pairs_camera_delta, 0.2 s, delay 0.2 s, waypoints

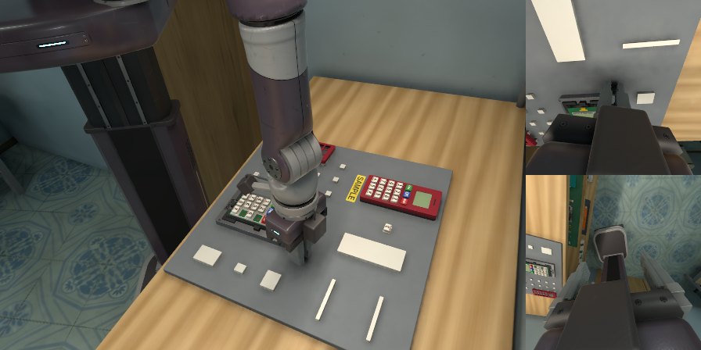R -463 1 511, 12 73 67, -99 9 9, 94. L 64 136 651, 12 73 67, -67 56 -49, 10. Base. Camera 572, -12 -73 -67

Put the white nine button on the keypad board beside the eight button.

R: position x=+0 y=+0 z=+0 rotation rx=-0.1 ry=+0.0 rz=+0.0 | L: position x=-4 y=-22 z=-20 rotation rx=-0.1 ry=+0.1 rz=-0.1 grip=-2 | base forward=+0 left=+0 turn_left=+0.0
